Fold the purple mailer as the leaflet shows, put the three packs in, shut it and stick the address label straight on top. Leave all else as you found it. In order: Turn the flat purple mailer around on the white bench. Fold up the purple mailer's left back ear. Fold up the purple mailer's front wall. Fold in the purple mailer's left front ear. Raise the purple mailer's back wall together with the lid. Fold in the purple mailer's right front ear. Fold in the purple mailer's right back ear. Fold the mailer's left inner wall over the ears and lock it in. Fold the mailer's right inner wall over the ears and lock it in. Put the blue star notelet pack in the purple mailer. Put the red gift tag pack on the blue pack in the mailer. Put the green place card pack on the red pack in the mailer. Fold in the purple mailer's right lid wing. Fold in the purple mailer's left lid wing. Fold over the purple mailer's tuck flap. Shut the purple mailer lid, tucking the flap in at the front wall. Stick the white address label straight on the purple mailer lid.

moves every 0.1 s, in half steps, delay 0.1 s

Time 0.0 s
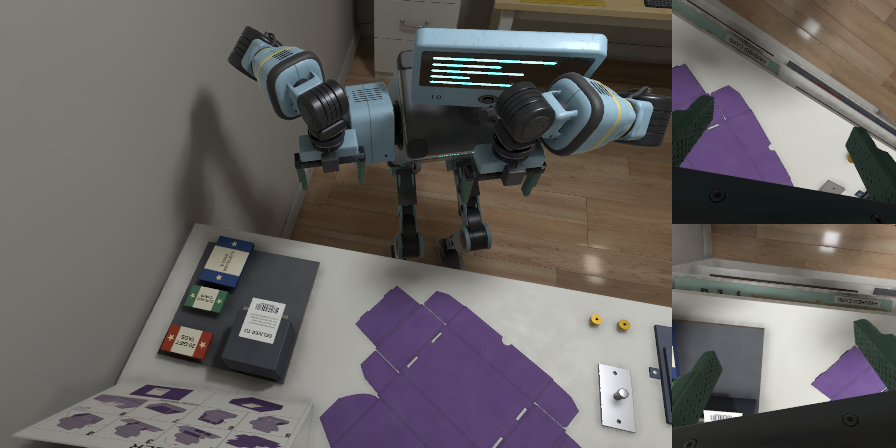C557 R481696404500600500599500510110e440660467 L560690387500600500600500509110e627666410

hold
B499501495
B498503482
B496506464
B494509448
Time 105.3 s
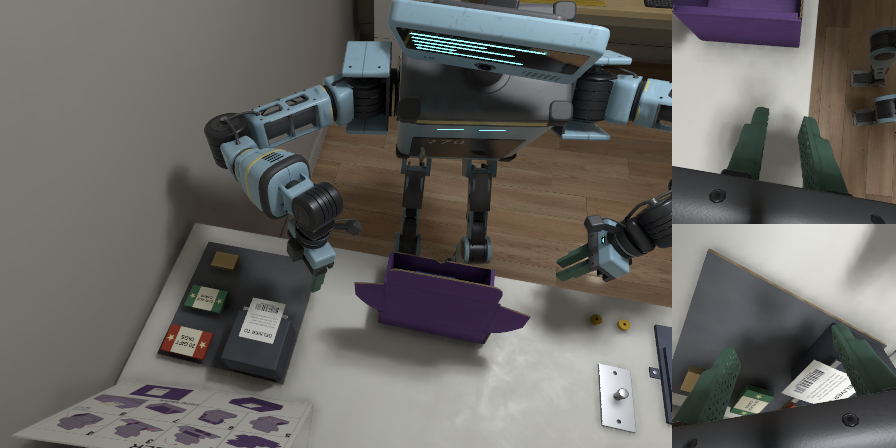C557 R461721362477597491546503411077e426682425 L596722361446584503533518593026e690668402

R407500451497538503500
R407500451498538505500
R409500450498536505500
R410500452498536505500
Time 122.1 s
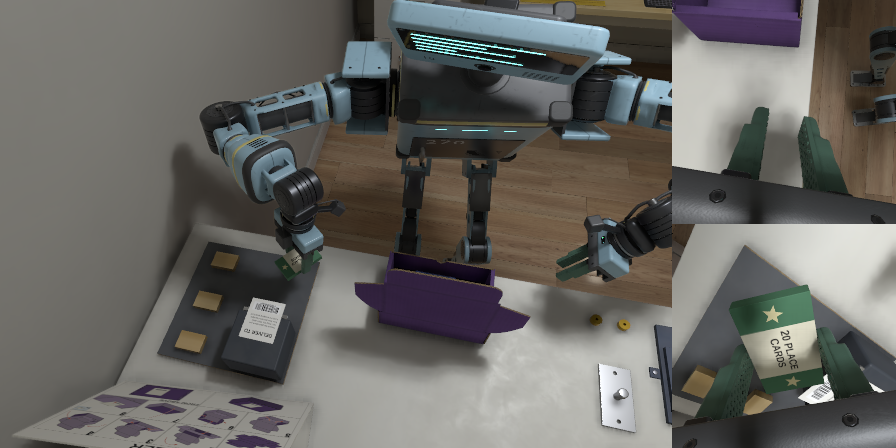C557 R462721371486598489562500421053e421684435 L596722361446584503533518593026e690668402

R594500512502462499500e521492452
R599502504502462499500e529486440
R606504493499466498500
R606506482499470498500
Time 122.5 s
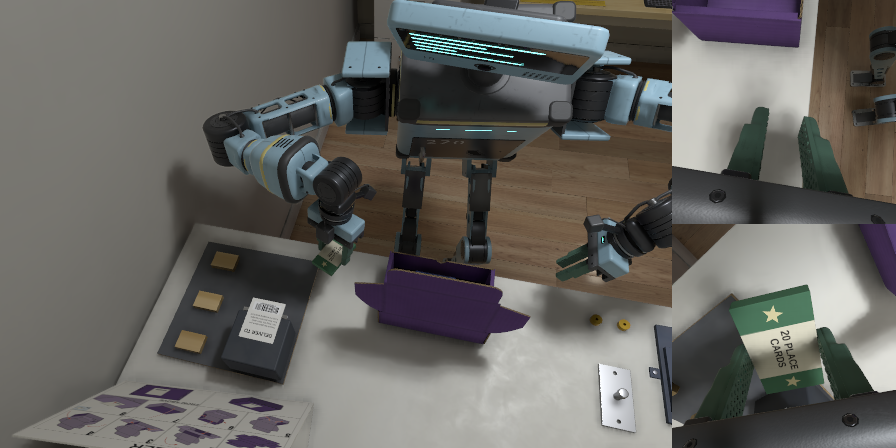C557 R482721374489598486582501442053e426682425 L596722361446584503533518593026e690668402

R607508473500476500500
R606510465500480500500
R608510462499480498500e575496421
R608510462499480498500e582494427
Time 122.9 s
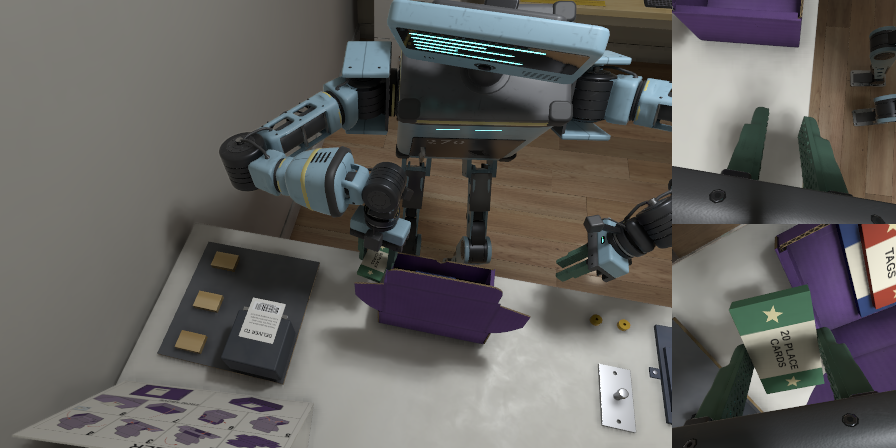C557 R505723368492598484591501458053e439682407 L596722361446584503533518593026e690668402

R604512464499480498500
R600520465499480498500
R571546472500486500500
R540568481500494500500
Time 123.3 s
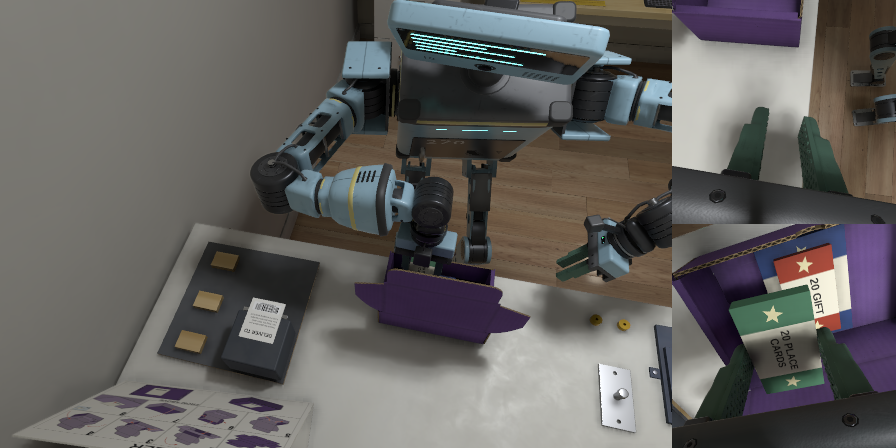C557 R527726360495599484596500473053e457682392 L596722361446584503533518593026e690668402

R515568490
R505552496
R501538497
R500530500
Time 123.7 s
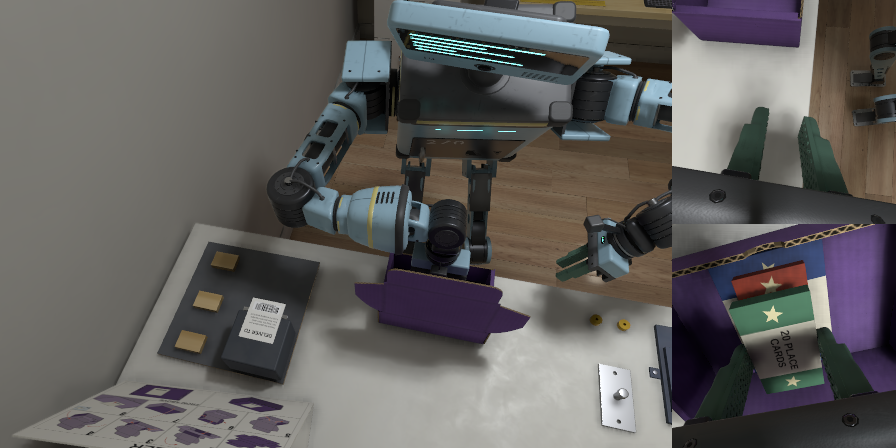C557 R533739357495599484597500475053e462689389 L596722361446584503533518593026e690668402

R498518501
hold
hold
hold
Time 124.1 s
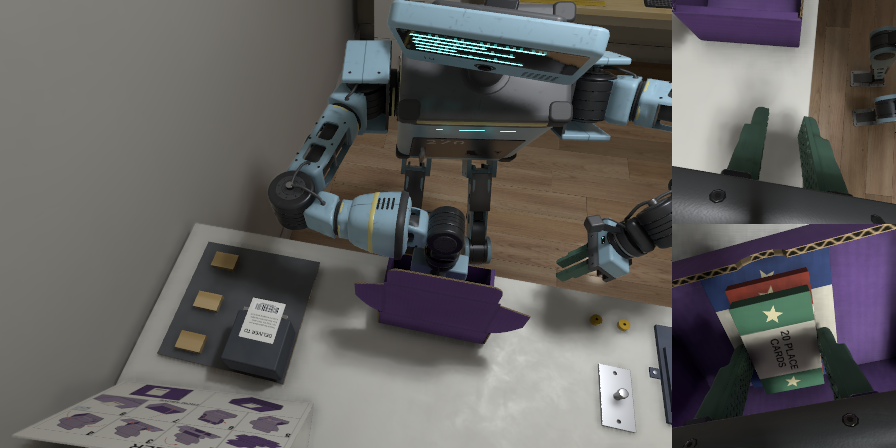C557 R533743357495598483597500475053e462691389 L596722361446584503533518593026e690668402

R500498500500500500515
hold
R500500500
hold
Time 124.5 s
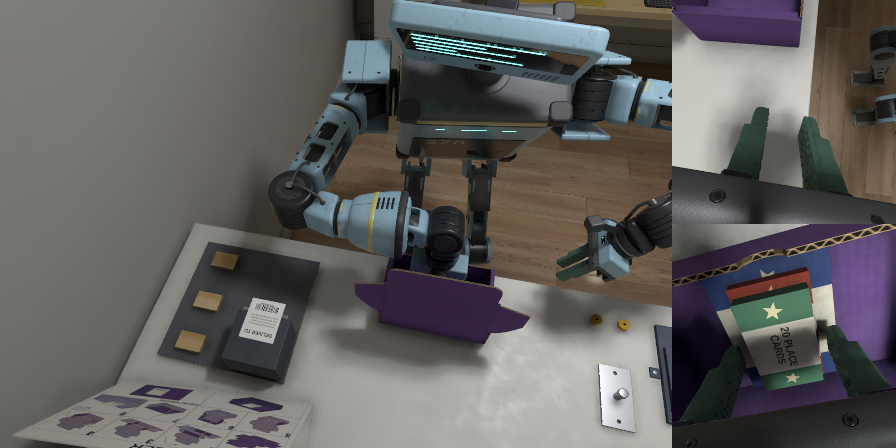C557 R533743357495598483597500475068e462691389 L596722361446584503533518593026e690668402

R500498500
R500486500
R499468503
R496442508
R490426514500504496500 L498500501
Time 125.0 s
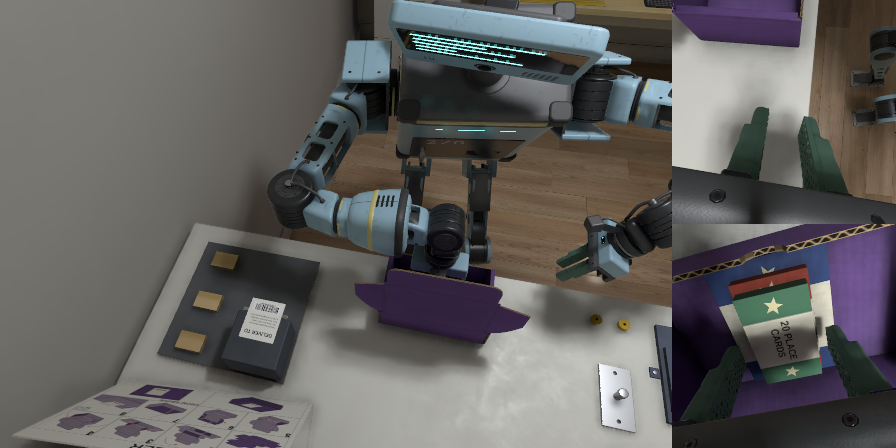C557 R532740357495598483597500475068e462690389 L596722361446584503533518593026e690668402

R475432518502514489500e462464523 L488500502502498499500
R460452519504522482496e441480537 L470502507503498497500
R451470518504526477500e435504543 L443506513507496495500
R449482517504528475500e430512552 L420510519511494494500
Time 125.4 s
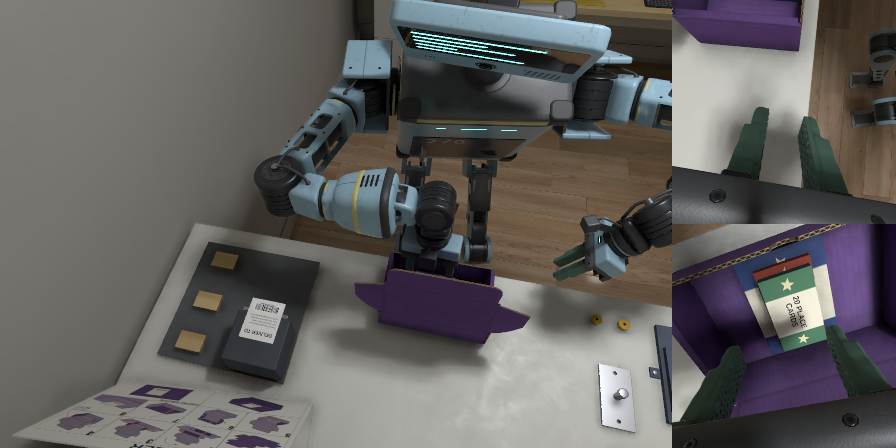C557 R528726361502599484594493467064e454683394 L593722361447585503532516593026e688666400

R449486517504530475500e435516554 L408510523512492491500
R450484514504530475496e435512560 L406508524512492491500
R451488516506528476500 L408514523512492493500
R450486514506528475496 L415516519511492494500
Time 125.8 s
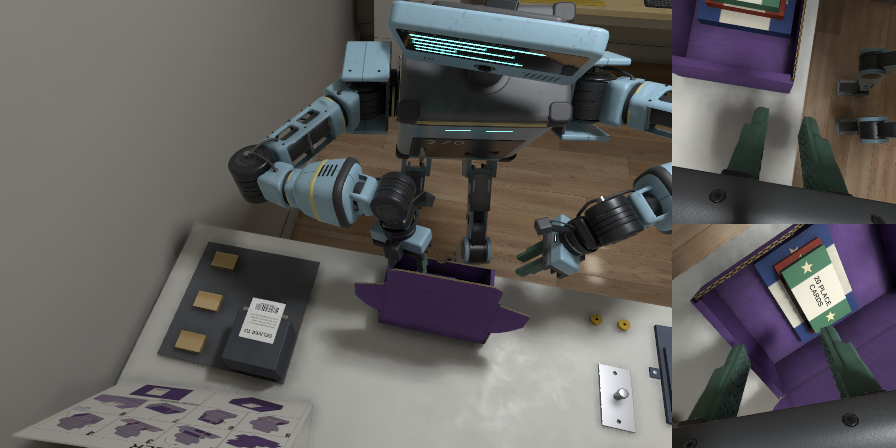C557 R517723365517597485582478447060e440686406 L575725366452587508528506596026e672660388

R452488514506528475500 L435530515507496495500
R451486512506528476500 L455542510504498499496
R453488507506528476500 L471552509
R454488502508528476500 L477554506
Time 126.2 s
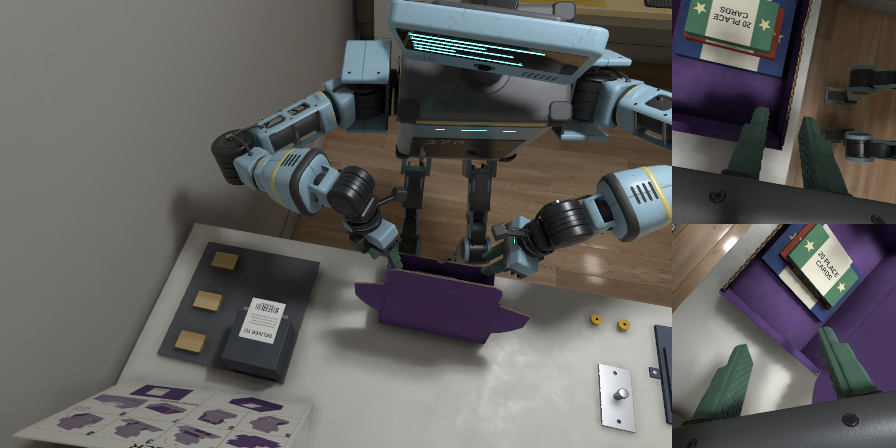C557 R506720368531593483564466431056e429688420 L560731370455588512525500597023e657658379

R457490499510526475500 L482546504
R457490494512524474500 L486534503498500501478
R460492489514524474500 L494518500
R460492485516524473500
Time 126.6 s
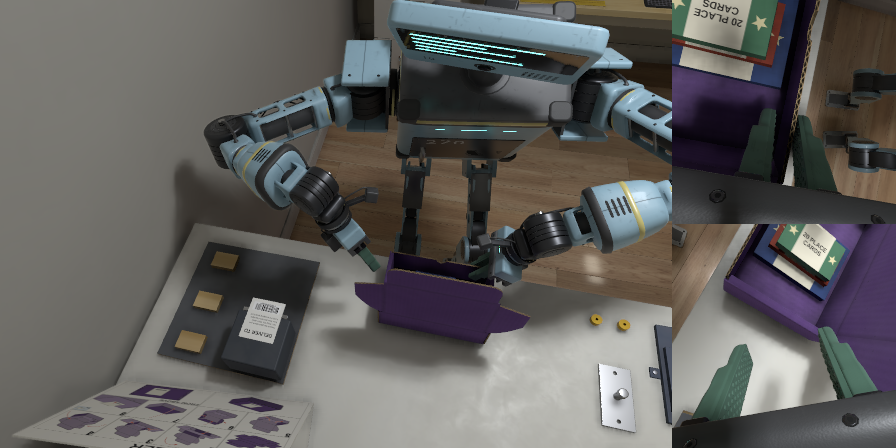C557 R497718368545587482542462418056e422690433 L556741371454588512525500597009e652662376

R461494482516522473500 L500504500
R463496480518520474500 L500506500
R465496479518520474500 L498510501
R465496479516522475500 L496516501
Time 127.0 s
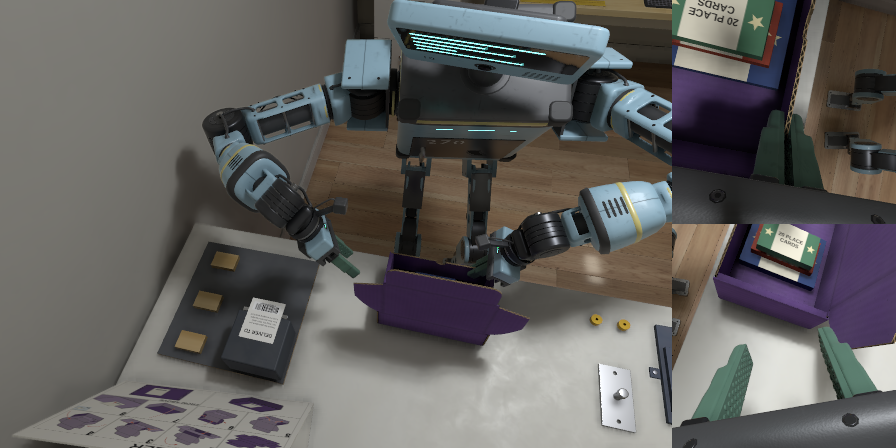C557 R488716364559579483519466408056e420691439 L556741371454588511525500597003e652662376

R465496475516522473500
R467498468517520472500e500502500
R476500458518520474500
R485500448518520474500
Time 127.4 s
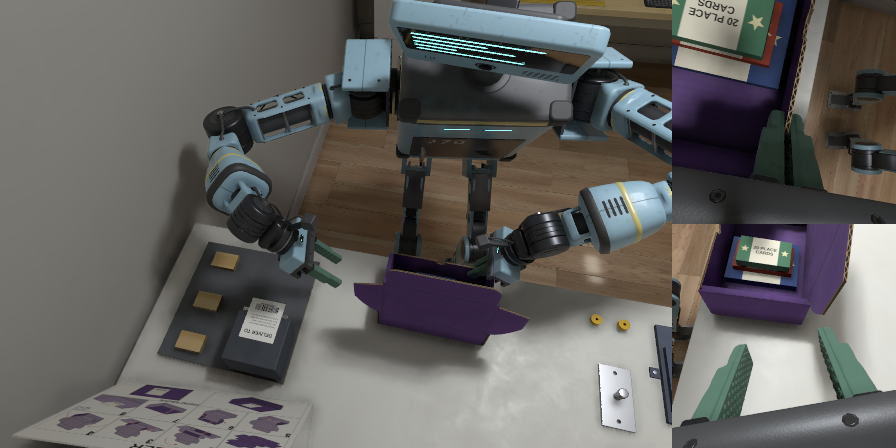C557 R481715359571568482499476403056e420692441 L556741371454588511525501597003e651662376

R495506434520520473500
R504510424520518473500
R524518427517516477500
R541522438513512483500
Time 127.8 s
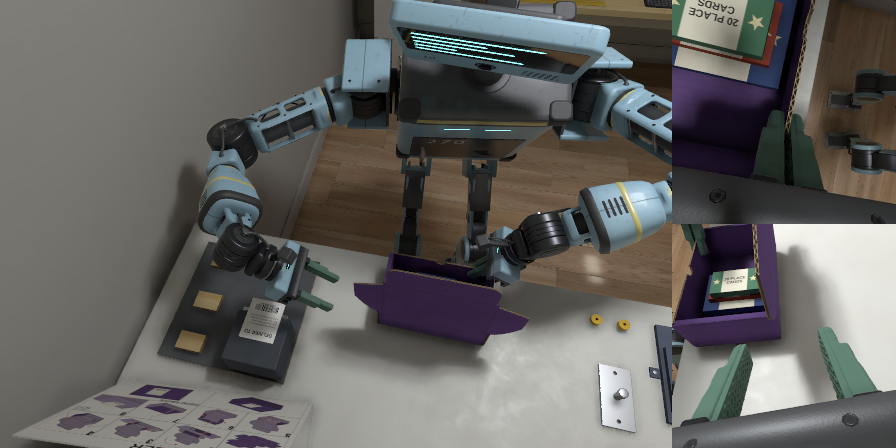C557 R480716346581555481482492402056e423696432 L556741371454588511525501597003e651662375

R544522463
R537518484501502497500
R519510495
R506504498
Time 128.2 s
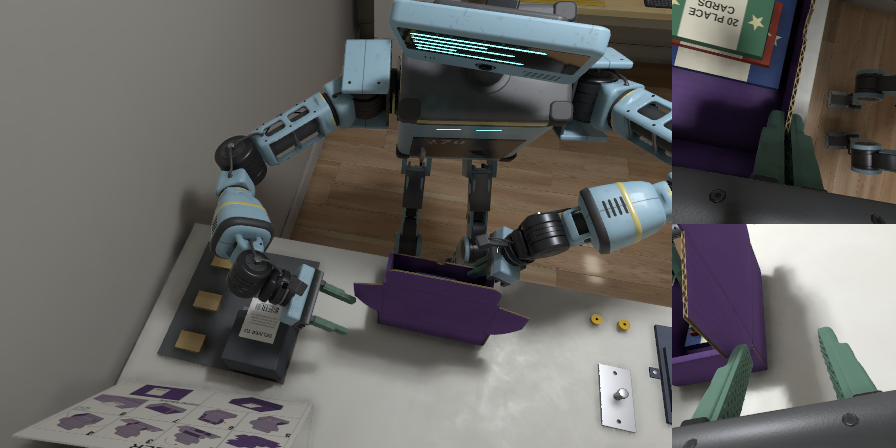C557 R488720337584550479476500403056e428700424 L556741371454588511525501597003e651662375

hold
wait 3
R497502499
R497502497
hold
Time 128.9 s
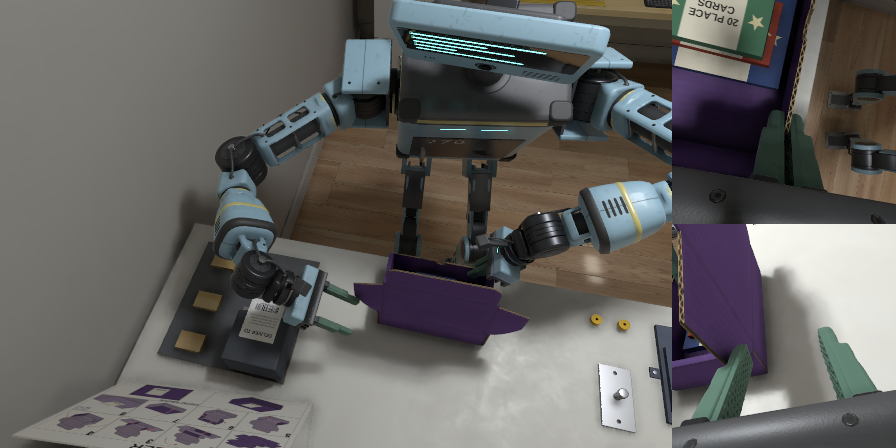C557 R489720337584550479476500403056e428700424 L556741371454588511525501597003e651662375

hold
hold
R507504512
R514506527500502500500
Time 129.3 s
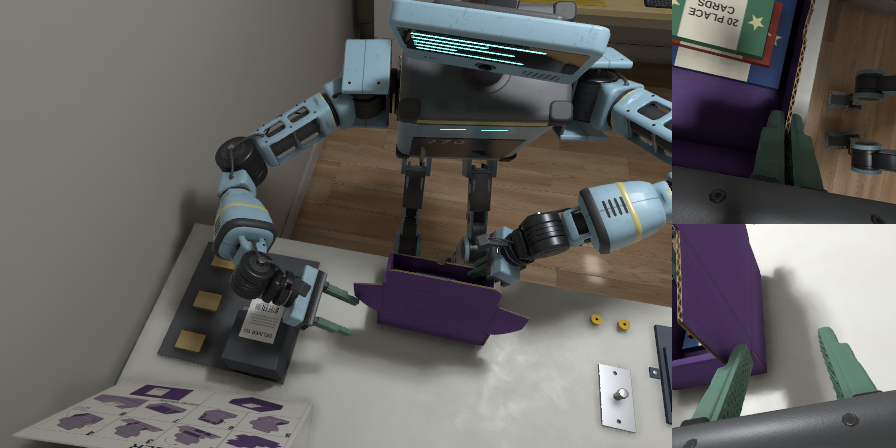C557 R489720337584550479476500403056e428700423 L556741371454588511525501597003e651662375

R527506537e483492530
R538504539
R551502534
R560502525
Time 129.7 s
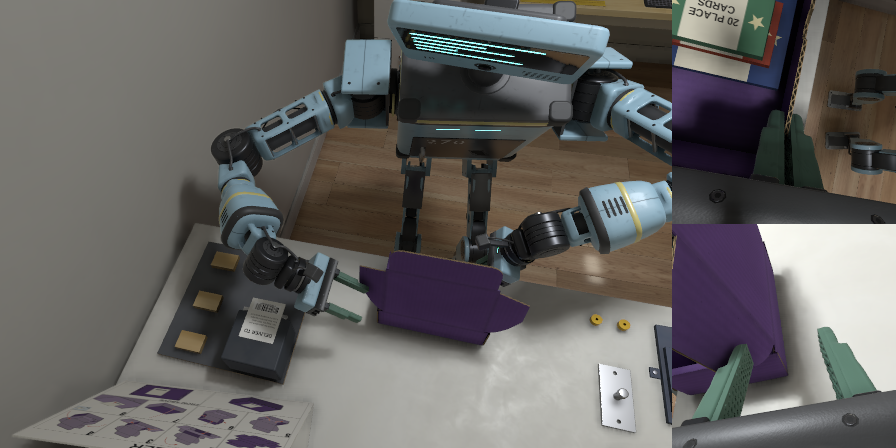C557 R495721345584550478475499403055e425699429 L556741371454588511525501597003e652662376

R564502506
R559500493
R546500485
R532500482
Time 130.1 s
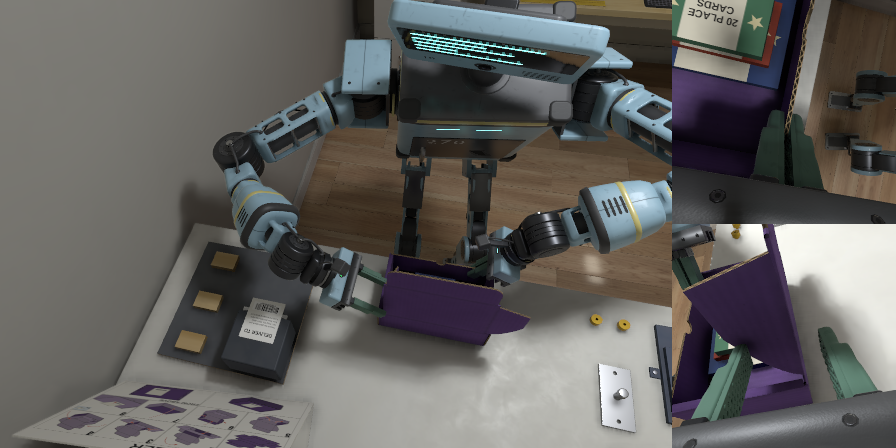C557 R508721346584550479475500403056e426700427 L556741371454588511524501597003e651662376

R516502486
hold
hold
R499502498500500500460
